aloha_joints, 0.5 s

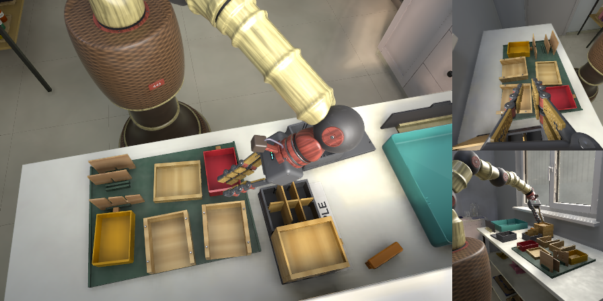R joints -10 45 46 16 147 -98 130, 730 -31 211, -30 -59 -75, -89 46 -1, 21. Torso joints 249. Camera 939 -174 853, -40 25 -88, 55 84 -1
[-0.167, 0.789, 0.807, 0.284, 2.574, -1.715, 2.271, 0.16, 0.249]

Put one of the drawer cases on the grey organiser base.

[-0.169, 0.790, 0.811, 0.283, 2.574, -1.711, 2.275, 0.16, 0.225]
